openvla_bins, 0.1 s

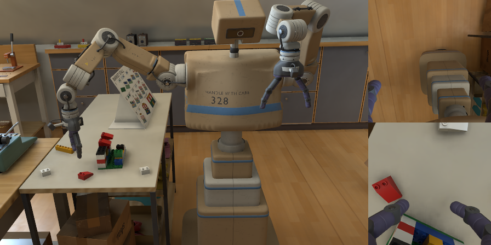R -419 112 1325, 3 93 38, -51 -31 80, 54, tips 0 -36 146, 0 35 146. L 333 -60 1116, 3 93 38, -100 2 3, 126, tips 0 75 146, 0 -74 147. Base. Camera 666, -3 -93 -38

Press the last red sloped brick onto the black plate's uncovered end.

128 129 128 128 128 128 110 128 128 128 128 128 128 128 128 127 128 128 128 255 128 128 128 128 128 128 142 127 128
